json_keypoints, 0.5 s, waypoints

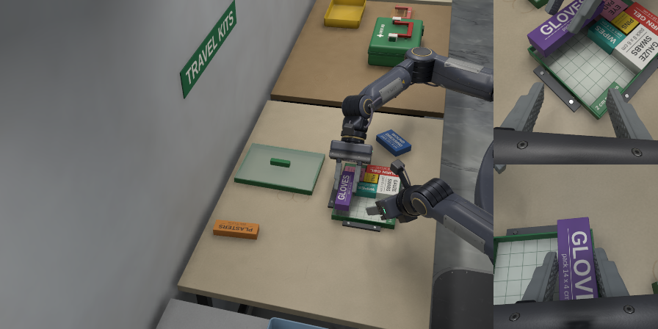R 528 111 67, 1 73 -69, 100 -1 0, 38. L 421 201 101, 46 -54 -71, -76 -65 0, 65. Base. Camera 398 1289 1117, 25 -73 -63, -96 -28 -6
{"right": {"points": [526.7, 24.2, 148.9, 499.4, 111.9, 66.5, 557.0, 111.1, 66.7]}, "left": {"points": [366.2, 266.3, 185.2, 388.5, 173.9, 100.5, 453.8, 229.0, 100.7]}, "base": [0.0, 0.0, 0.000]}

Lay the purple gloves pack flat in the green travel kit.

{"right": {"points": [526.6, 25.8, 140.6, 500.3, 113.6, 58.2, 555.8, 112.3, 57.9]}, "left": {"points": [366.2, 266.2, 185.3, 388.6, 173.8, 100.6, 453.8, 228.8, 100.7]}}
